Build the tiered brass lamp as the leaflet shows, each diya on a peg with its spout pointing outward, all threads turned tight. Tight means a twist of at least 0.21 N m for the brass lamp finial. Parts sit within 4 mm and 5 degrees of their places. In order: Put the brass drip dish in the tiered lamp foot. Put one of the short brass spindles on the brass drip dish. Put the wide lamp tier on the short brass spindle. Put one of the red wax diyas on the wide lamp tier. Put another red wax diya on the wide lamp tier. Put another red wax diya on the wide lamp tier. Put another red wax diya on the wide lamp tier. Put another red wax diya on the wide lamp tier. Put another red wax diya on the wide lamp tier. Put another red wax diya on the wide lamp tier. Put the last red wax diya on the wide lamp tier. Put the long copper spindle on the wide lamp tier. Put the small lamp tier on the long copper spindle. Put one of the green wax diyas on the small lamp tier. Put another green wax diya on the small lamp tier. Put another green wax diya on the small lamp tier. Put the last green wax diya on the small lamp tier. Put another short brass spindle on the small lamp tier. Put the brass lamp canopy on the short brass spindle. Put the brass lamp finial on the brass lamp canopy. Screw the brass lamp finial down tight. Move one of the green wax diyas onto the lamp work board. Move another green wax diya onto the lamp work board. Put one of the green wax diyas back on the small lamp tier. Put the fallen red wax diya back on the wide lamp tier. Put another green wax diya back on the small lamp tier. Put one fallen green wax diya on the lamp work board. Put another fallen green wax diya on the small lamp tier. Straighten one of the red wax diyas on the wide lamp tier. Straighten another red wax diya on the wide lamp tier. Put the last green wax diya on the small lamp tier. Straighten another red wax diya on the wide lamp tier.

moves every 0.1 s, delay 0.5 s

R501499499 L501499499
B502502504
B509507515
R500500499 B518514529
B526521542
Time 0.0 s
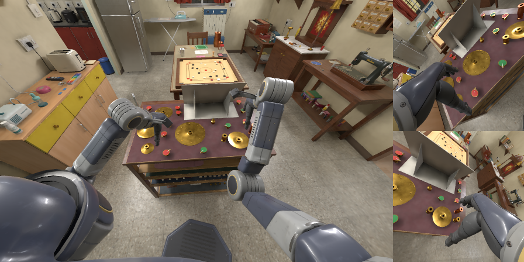C549 R557602357500600500521500598096t515488623i521606624m504606625r487607622l472604602e540609284 L463612343500600500479500402096t515512623i521394624m504394625r487393622l472396602e403606284 E512549

B532527554
B537532563
L497500499 B541535570
B542536573
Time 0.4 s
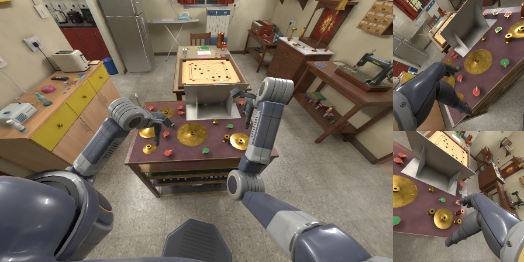C549 R557602358500600500521500598096t515488623i521606624m504606625r487607622l472604602e540609284 L463611343500600500479500402096t515512623i521394624m504394625r487393622l472396602e403607286 E512549

B542536573
B540535569
B537532563
B532528555
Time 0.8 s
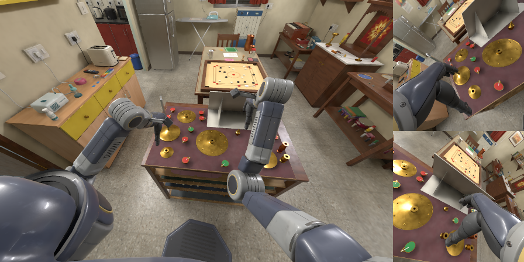C549 R557603357500600499521501598096t515488623i521606624m504606625r487607622l472604602e539609284 L463612343500600500479500402096t515512623i521394624m504394625r487393622l472396602e403606284 E512549

B525522544
B518515531
B510507516
hold
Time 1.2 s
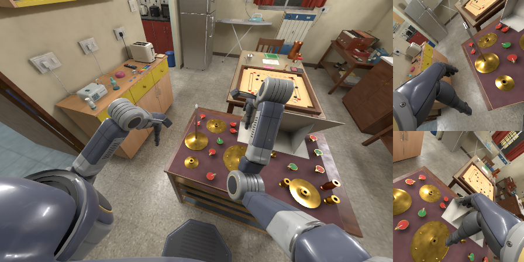C550 R557603357500600499521501598096t515488623i521606624m504606625r487607622l472604602e542609280 L463612342500600500479500402096t515512623i521394624m504394625r487393622l472396602e406606283 E512549

hold
hold
hold
hold
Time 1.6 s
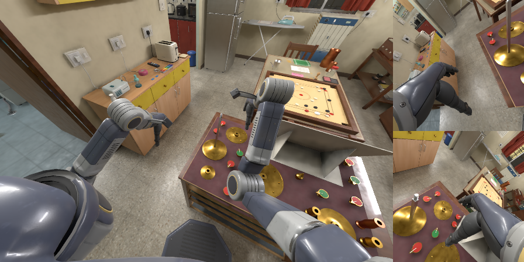C550 R558602356501600499521501598096t515488623i521606624m504606625r487607622l472604602e542609281 L464612342501600500479500402096t515512623i521394624m504394625r487393622l472396602e405606283 E512549

hold
hold
hold
hold
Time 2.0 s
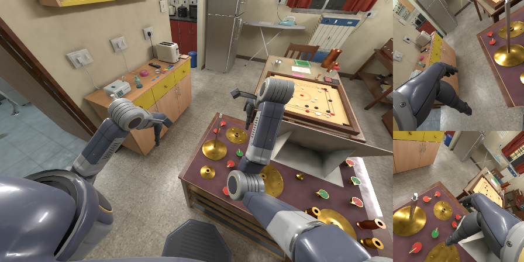C549 R557602357500600500521500598096t515488623i521606624m504606625r487607622l472604602e539609285 L463611343500600500479500402096t515512623i521394624m504394625r487393622l472396602e402606285 E512549

hold
R512494500500504498500
R524487501500508497500
R536481501499511496500
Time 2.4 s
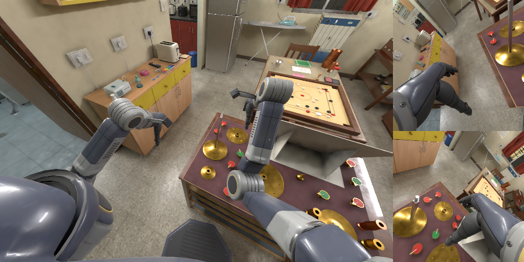C549 R557602357500600499521501598096t515488623i521606624m504606625r487607622l472604602e540609284 L463612343500600500479500402096t515512623i521394624m504394625r487393622l472396602e403606284 E512549

R544477500498513495500
R548476500498515494500
R548475501498515494500
R548475502497515494500
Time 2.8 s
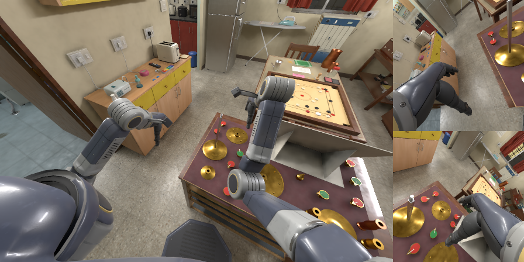C549 R562600358503600499527500596096t515488623i521606624m504606625r487607622l472604602e541607286 L463612343500600500479500402096t515512623i521394624m504394625r487393622l472396602e403606284 E512549

R548475502497515494500
R548476502497515494500
R548476501496514495500
R548476501496514495500
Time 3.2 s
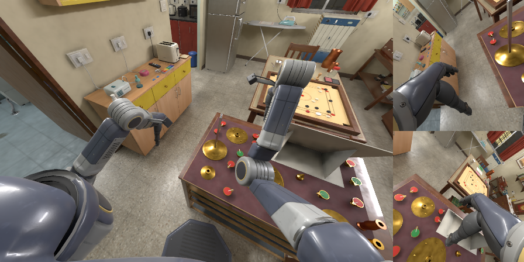C549 R579591358509599495544500590096t515488623i521606624m504606625r487607622l472604602e546601292 L463612343500600500479500402096t515512623i521394624m504394625r487393622l472396602e403606284 E512549

R548475502496515495500
R547476502496515495500
R545477502496514496500
R537481501497511497500
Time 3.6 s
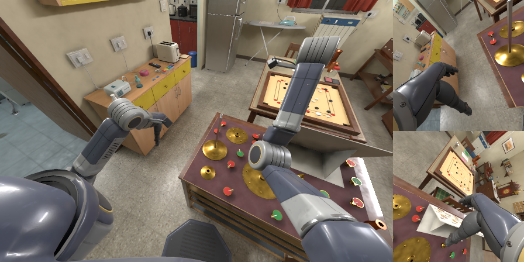C549 R600581359515598487563500577096t515488623i521606624m504606625r487607622l472604602e556590298 L463612343500600500479500402096t515512623i521394624m504394625r487393622l472396602e403606284 E512549

R527486500497508497500
R514493500
R504497499500501499500
hold
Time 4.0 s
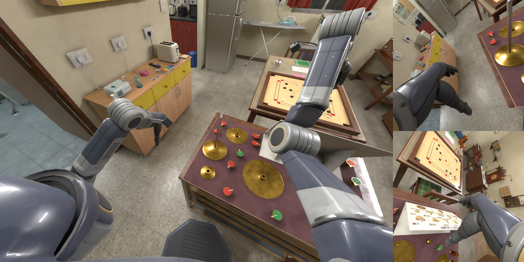C549 R621570360518596476579501561096t515488623i521606624m504606625r487607622l472604602e567574302 L463612343500600500479500402096t515512623i521394624m504394625r487393622l472396602e403606284 E512549

hold
hold
hold
R500500497
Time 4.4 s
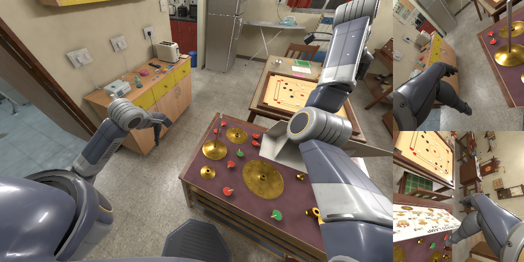C549 R631565360518594471585500553096t515488623i521606624m504606625r487607622l472604602e574561302 L463612343500600500479500402096t515512623i521394624m504394625r487393622l472396602e403606284 E512549

hold
hold
hold
Rm500499500
Ri498500500m500485500r500492501l500499501
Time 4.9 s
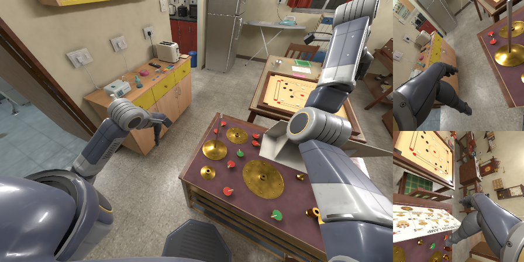C549 R631565361518594471585500553096t515488623i521606624m504606625r487607622l472604602e574561302 L463612343500600500479500402096t515512623i521394624m504394625r487393622l472396602e403606284 E512549

Ri496500500m500453485r500462496l502480507
Ri495500500m501444465r502437471l505448499
Ri496500500m502456453r502445450l507437472
Rm502481463r502471453l505457453
Rr501494474l502484460
Rm501499493l500499483
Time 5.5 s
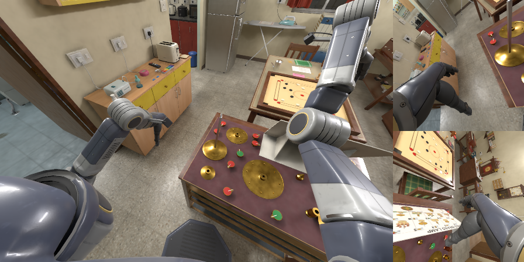C549 R631565360518594471585500553096t515488623i520606624m504598625r488602622l472603603e574561302 L463612343500600500479500402096t515512623i521394624m504394625r487393622l472396602e403606284 E512549

Rm500499498r501500498l501500497
R500503494501502501500t500508501i500487501r500500495l501501496
R502510486503506502500t500512501i500483501
R504518478505511503500t500513501i500485501
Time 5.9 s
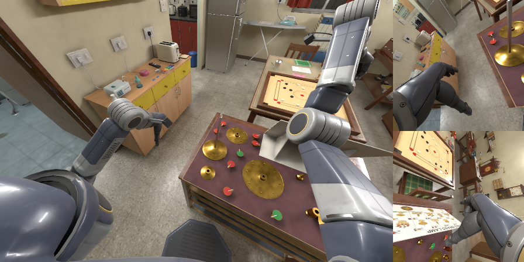C549 R631565360518594471585500553072t515488623i516605624m506545581r489540578l479539581e574561302 L463612343500600500479500402096t515512623i521394624m504394625r487393622l472396602e403606284 E512549

R506524472506515503500t500513500i500487500
R507528469507517503500t500513500i500488500
R507529467507517503500t500513500i500495500
R506528467507517503500t500510500i500495500e495532491
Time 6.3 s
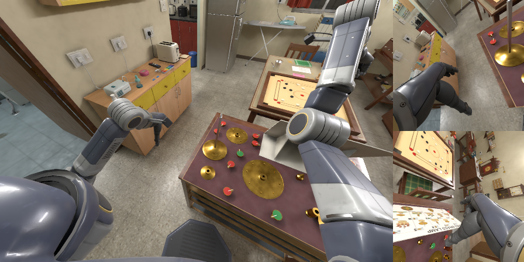C549 R631566360518594472585500552069t515489623i515603624m506544574r490540569l479539562e574562302 L463612343500600500479500402096t515512623i521394624m504394625r487393622l472396602e403606284 E512549

R505528468508517502500t500508500i500491500m500500499
R505528468508517501500t500501500i500497500m500501500
R505529467508517501500t500505499i500493499m500500499
R506529467508517501500t499500500i500503500m500500501
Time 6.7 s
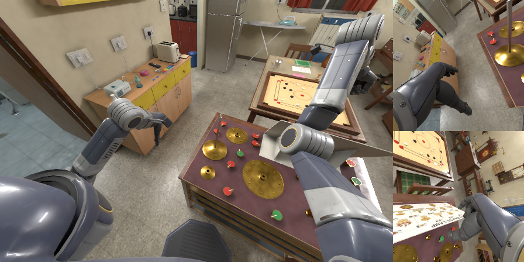C549 R633576349508597478594500534042t515506624i515582625m506543574r490540566l479540559e575576300 L463612343500600500479500402096t515512623i521394624m504394625r487393622l472396602e403606284 E512549

R505528468507517500500t499500500
R505528468507517499500t500498501
R505529468508517499500
R505529468508517498500
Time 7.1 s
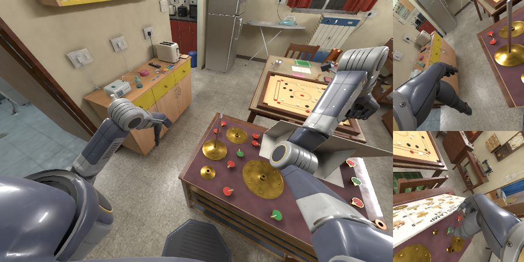C549 R635589336501599489600500509028t515516624i515574625m506543574r490540566l479540559e572591295 L463612343500600500479500402096t515512623i521394624m504394625r487393622l472396602e403607284 E512549

R504528468507517497500
R503528468507516497500
R504529468507516497500
R504529468507517497500
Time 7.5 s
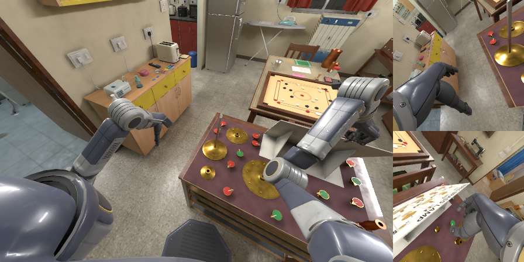C549 R637601323500600501599500483029t515516624i515577625m506543575r490540566l479540559e570604288 L463612343500600500479500402096t515512623i521394624m504394625r487393622l472396602e403607284 E512549

R504529468507517496500
R503529468506517495500
R503529469506517495500
R504529469506517495500
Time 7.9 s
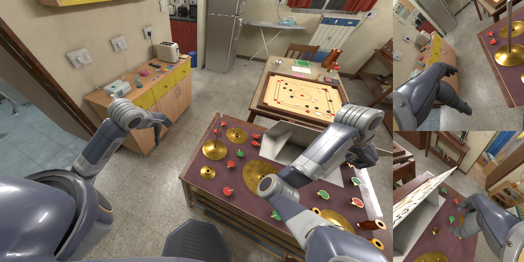C549 R639616308506599514590500456029t515516625i515577625m506543575r490540566l479540559e564618276 L463612343500600500479500402096t515512623i521394624m504394625r487393622l472396602e403607284 E512549

R504529469506517494500
R503529469505517493500
R503530469505517493500
R503530469504517494500
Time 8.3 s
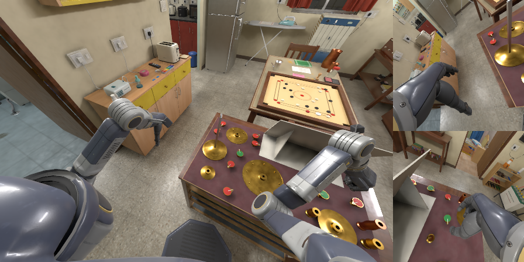C549 R641627296516597520578500437029t515516625i515577625m506543575r490540566l479540559e560624267 L463612343500600500479500402096t515512623i521394624m504394625r487393622l472396602e403607285 E512549

R503530470504517494500
R504530470504517493500
R503531471503517492500
R503529474502515493500
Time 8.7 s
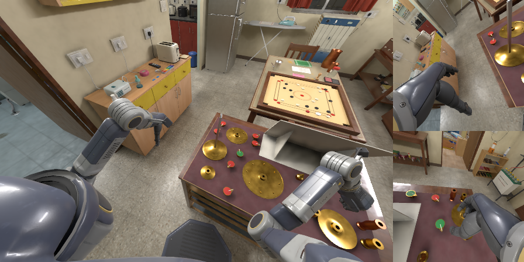C549 R643640283530593522559500419029t515516625i515577625m506543575r490540566l479540559e556631253 L463612343500600500479500402096t515512623i521394624m504394625r487393622l472396602e403607285 E512549

R502526480501511495500
R501518488501507497500
R500508495
hold
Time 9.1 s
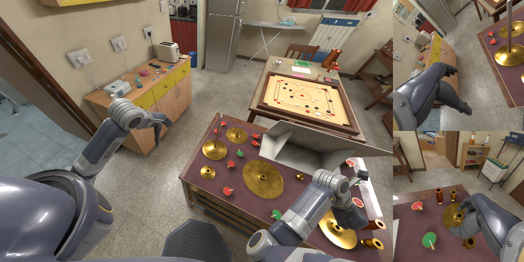C549 R645653270545588518537501407029t515516625i515577625m506543575r490540566l479540559e553633241 L463612343500600500479500402096t515512623i521394624m504394625r487393622l472396602e403607285 E512549

hold
hold
hold
R501500500
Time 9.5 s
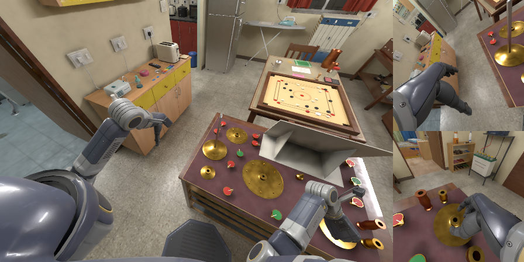C549 R646664262554583512520500402029t515516625i515577625m506543575r490540566l479540559e552634236 L463612343500600500479500402096t515512623i521394624m504394625r487393622l472396602e403607285 E512549

hold
R500499500
hold
hold
R500500499
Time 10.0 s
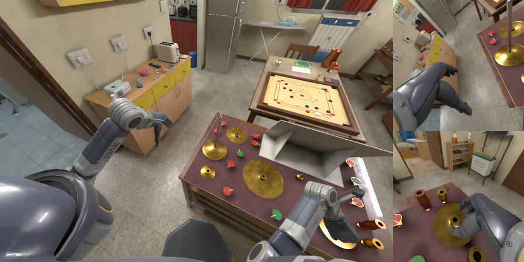C549 R647664262555583512520500402029t515516625i515577625m506543575r490540566l479540559e552634236 L463612343500600500479500402096t515512623i521394624m504394625r487393622l472396602e403607285 E512549

R502503498
R504509497
R504513497
R502514498
R501511498
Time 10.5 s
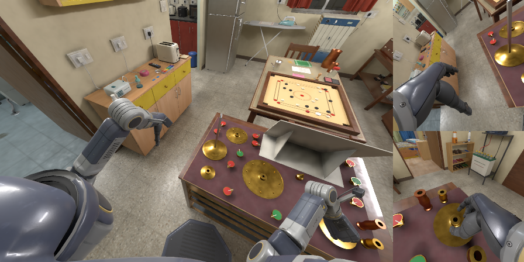C549 R647664262554583512520500402029t515516625i515577625m506543575r490540566l479540559e552634236 L463612343500600500479500402096t515512623i521394624m504394625r487393622l472396602e403607285 E512549

R500505499
hold
Rt499501499
Rt499507499i500495500
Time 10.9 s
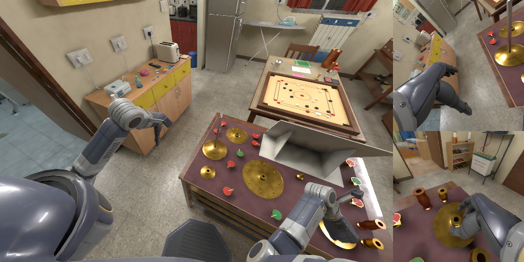C549 R648667261555583512520500402029t515516625i515577625m506543575r490540566l479540559e552634236 L463612343500600500479500402096t515512623i521394624m504394625r487393622l472396602e403607285 E512549

hold
Rt499505500
Rt499503500i499495500
Rt499503500
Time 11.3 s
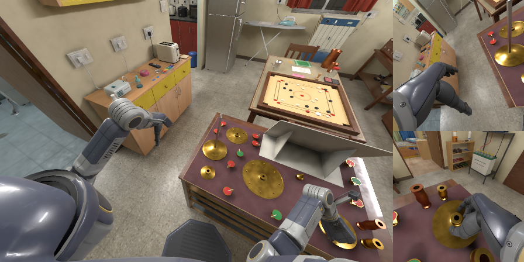C549 R648670261555583512520501402029t516516625i516577625m506543575r490540566l479540559e552634236 L463612343500600500479500402096t515512623i521394624m504394625r487393622l472396602e403607285 E512549

Ri499495500
Rt500504500i500495500
Rt500499500i500494500
Ri500494500
Rt500508499i501492498m500500499
Rt501519496i502485495m500500497r500500497l500500498
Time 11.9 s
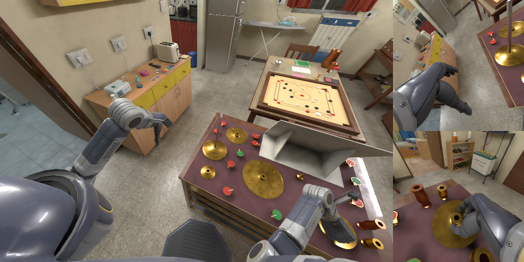C549 R648670261555583512520500402019t515523624i515571626m506543575r490540566l479540559e552634236 L463612343500600500479500402096t515512623i521394624m504394625r487393622l472396602e403607285 E512549

Rt502527492i503480492
Rt502525493m500500497r500500497l501500497
Rt501521494i503481494m500500497r500500497
Rt501513497i502487497m500500497l501501498
Rt500510498i501490498m500500497r500500497l500500498
Rt500511498m500500497r500500497l500500498
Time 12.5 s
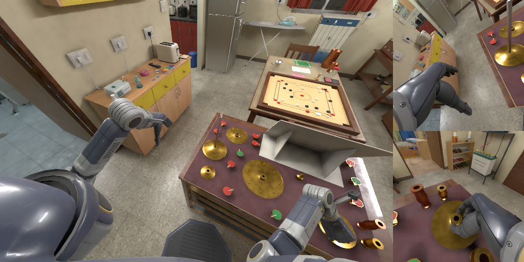C549 R648670261555583512520500402017t515523625i515567625m506543574r490540565l479540559e552634236 L463612343500600500479500402096t515512623i521394624m504394625r487393622l472396602e403607285 E512549

R500497499m500500497l500500498
R500490499t501513497i502487497m500500497r500501497l500501498
R499479502500498500500t501511497i502489497m500500497l500501498
R495466506500496499500t501513497i502486497m500500497l500501498
R490458511500493499500t502515496i502484496m500501498r500501499
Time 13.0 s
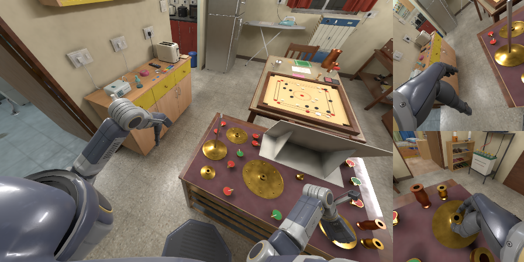C549 R648670261555583512520500402016t516525624i515567625m506544569r490540561l479540555e552634236 L463612343500600500479500402096t515512623i521394624m504394625r487393622l472396602e403607285 E512549

R485455517500489500500t502518495i502482495l500501499
R481456522500485500500t502520495i503480494m500501499r500502499
R478458526500483500500t503522494i504478493
R477461528500482500500t503523493i504477492
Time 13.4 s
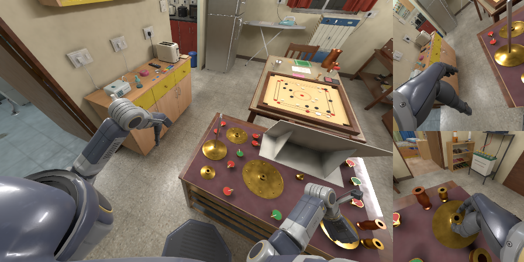C549 R648666261554583512521500402016t515525624i515568625m506544565r490540558l478541553e552634236 L463612343500600500479500402096t515512623i521394624m504394625r487393622l472396602e403607285 E512549

R478462528500481500500r499501499
R478462528501481500500
R477462528501481499500
R477464528500482499500
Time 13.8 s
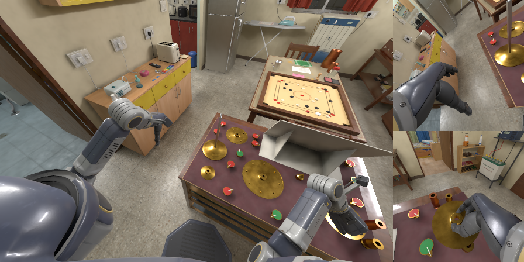C549 R642648269552583520536500407016t514525624i515567626m506545563r490541557l478542551e551634235 L463612343500600500479500402096t515512623i521394624m504394625r487393622l472396602e403606285 E512549

R477466527500482500500
R476469526500481500500
R475472525500481500500
R474475524501481500500
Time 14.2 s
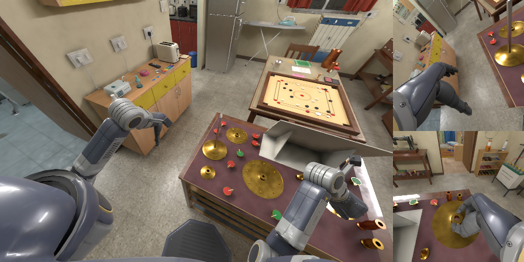C549 R632631282544583534561501421016t514525624i515567626m506545563r490543556l478542551e552634237 L463612343500600500479500402096t515512623i521394624m504394625r487393622l472396602e403607285 E512549

R473477523501481500500
R472479522500482500500e494495519
R472480521500482500500e494494519
R471483521500481500500e495495516
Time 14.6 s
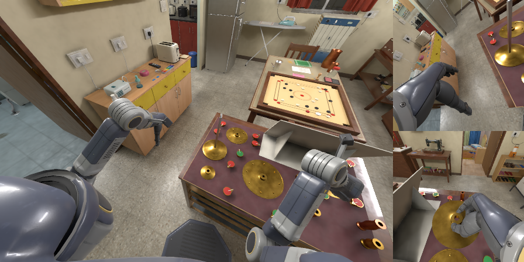C549 R621616295533583545581500441016t514525624i515567626m506545563r489543556l478542551e552633245 L463612343500600500479500402096t515512623i521394624m504394625r487393622l472396602e403607285 E512549

R471484521501481500500
R471485520501481500500
R471487519500482500500
R470489519500482500500
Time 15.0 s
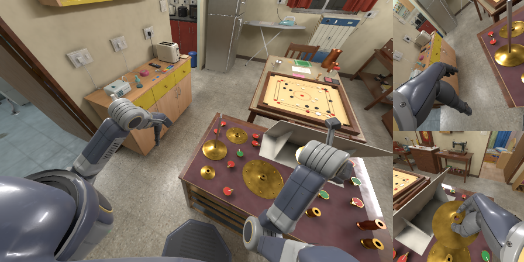C549 R609607306519583552594500465016t514525624i515567626m506545563r489543556l478542551e550630253 L463612343500600500479500402096t515512623i521394624m504394625r487393622l472396602e403607285 E512549

R470489519500481501500
R470490518500481501500
R469491518501481500500
R468492518501481500500
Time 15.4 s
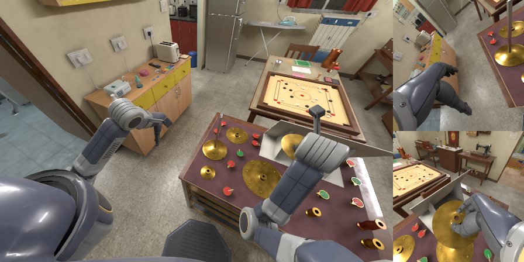C549 R595600316504583556600500493016t515525624i515567626m506545563r489543556l478542551e549628260 L463612343500600500479500402096t515512623i521394624m504394625r487393622l472396602e403606285 E512549

R469493518500481500500
R469493518500482500500
R468494517501482500500
R468495517501482500500
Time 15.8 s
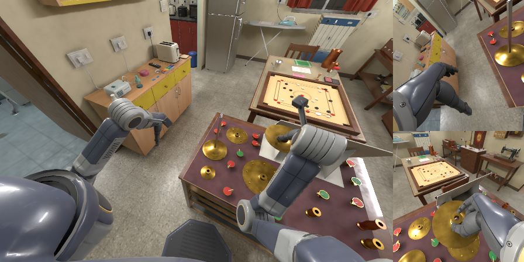C549 R582596325488583554598500521016t515525624i515567626m506545563r489543556l478542551e547625265 L463612343500600500479500402096t515512623i521394624m504394625r487393622l472396602e403606285 E512549

R470496516500482500500
R475496513500485501500
R481497509501489501500
R489497505501493500500
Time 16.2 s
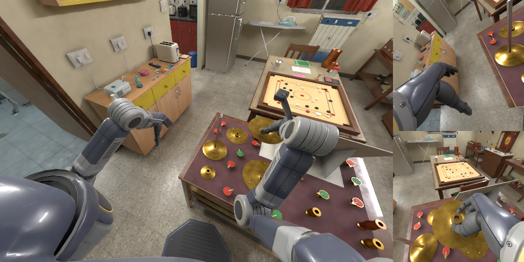C549 R565593334472583548586500550016t515525624i515567626m506545563r489543556l478542551e544622270 L463612343500600500479500402096t515512623i521394624m504394625r487393622l472396602e403606284 E512549

R496498501
hold
hold
Rt504523493
